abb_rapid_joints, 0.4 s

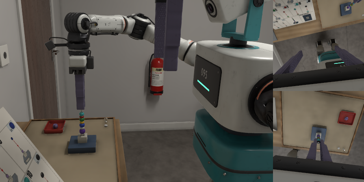R joints 115 30 -103 86 -69 92 -130, 499 -150 165, 1 0 -100, 7 -100 0, 13. L joints 155 33 -102 100 -32 104 -111, 277 126 371, 0 0 -100, 0 -100 0, 128. Torso joints 350. Base. Camera 361 628 453, -5 -95 -29, -100 5 2
T_ROB_R: MoveAbsJ [114.7,30.2,-102.6,85.7,-69.2,91.8,-130.5], vmax, fine, tool0;
T_ROB_R: g_MoveTo 12.9;
T_ROB_L: MoveAbsJ [155.4,32.6,-102.3,100.5,-31.7,104.1,-110.6], vmax, fine, tool0;
T_ROB_L: g_MoveTo 128.0;
Set_torso [349.7];
Set_base [0.0,0.0,0.0];

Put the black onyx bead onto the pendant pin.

T_ROB_R: MoveAbsJ [113.5,30.5,-103.0,86.7,-70.2,90.5,-130.0], vmax, fine, tool0;
T_ROB_R: g_MoveTo 27.9;
Set_base [-0.2,0.0,0.0];
